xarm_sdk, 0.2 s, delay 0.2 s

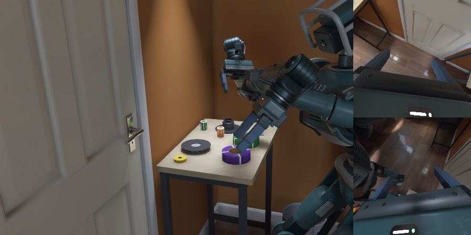R 360 -60 359, -8 75 -66, 96 23 14, 110. L 417 440 372, 66 8 -74, -4 -99 -14, 110. Base. Camera 503 1277 719, 7 -94 -32, -100 -5 -6
right.set_servo_cartesian([360.5, -59.9, 358.8, 167.9, -47.9, 112.2])
right.set_gripper_position(850)
left.set_servo_cartesian([416.7, 439.9, 371.6, -169.5, -40.8, -9.0])
left.set_gripper_position(850)
base.move(0.0, 0.0, 0.0)

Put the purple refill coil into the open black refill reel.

right.set_servo_cartesian([360.7, -59.8, 358.9, 167.8, -47.9, 112.2])
left.set_servo_cartesian([416.8, 440.0, 371.5, -169.5, -40.7, -9.0])
base.move(2.4, -6.9, 1.3)
